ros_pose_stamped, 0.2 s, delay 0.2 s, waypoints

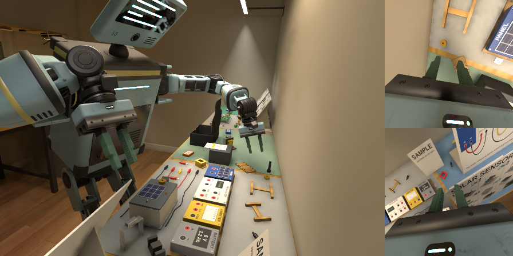R 450 -292 312, 56 -4 -83, -5 -100 1, 27. L 511 405 132, 31 4 -95, -90 -31 -31, 40. Base. Camera 780 -551 505, -53 80 -29, 83 56 5
right_pose: {position: {x: 0.4501, y: -0.2917, z: 0.3116}, orientation: {x: 0.956, y: -0.024, z: 0.292, w: 0.015}}
right_gripper: {position: 0.0269}
left_pose: {position: {x: 0.5110, y: 0.4055, z: 0.1320}, orientation: {x: -0.802, y: 0.576, z: -0.117, w: 0.109}}
left_gripper: {position: 0.0402}
base: {forward: 0.0000, left: 0.0000, turn_left: 0.000}

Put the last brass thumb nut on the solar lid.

right_pose: {position: {x: 0.4506, y: -0.2918, z: 0.3125}, orientation: {x: 0.957, y: -0.018, z: 0.290, w: 0.013}}
left_pose: {position: {x: 0.5261, y: 0.4064, z: 0.1217}, orientation: {x: -0.714, y: 0.689, z: -0.084, w: 0.097}}
base: {forward: 0.0001, left: 0.0000, turn_left: 0.000}
